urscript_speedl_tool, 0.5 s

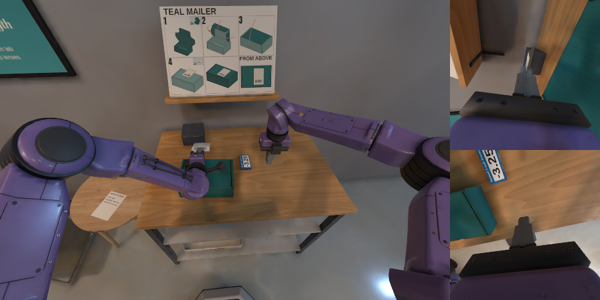R 172 498 439, 0 100 0, 100 0 0, 0. L -102 505 497, -3 23 97, 1 97 -23, 0. Base. Head -5 45. Camera 664, 0 71 70, 100 0 0

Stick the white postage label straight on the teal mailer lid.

speedl(in_tool([0.000, 0.000, 0.000, 0.00, 0.00, 0.00]), a=5) # right
rq_move(254) # right
speedl(in_tool([0.059, 0.036, -0.143, 0.08, 0.05, 0.01]), a=5) # left
rq_move(255) # left
set_base([0.000, 0.000, 0.000])
set_head([0.00, 0.00])
